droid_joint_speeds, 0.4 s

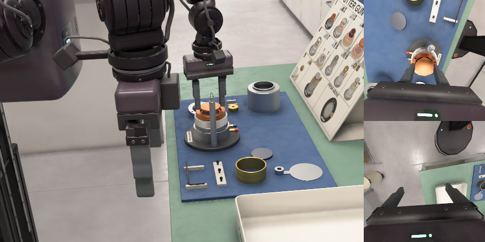R joints 14 136 -16 115 -72 41 109, 337 -466 314, 0 0 -100, 0 100 0, 110. L joints 106 40 -116 117 -71 4 -93, 409 153 110, 0 0 -100, -98 -21 0, 49. Torso joints 786. Base. Camera 426 -1080 672, -6 89 -44, 100 4 -7

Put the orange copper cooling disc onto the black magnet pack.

[-0.01, -0.01, 0.00, 0.00, 0.01, -0.01, 0.01, 0.00, -0.02, -0.02, -0.04, -0.02, 0.04, -0.03, -0.01, 0.64, 0.004, 0.000, 0.000, 0.000]
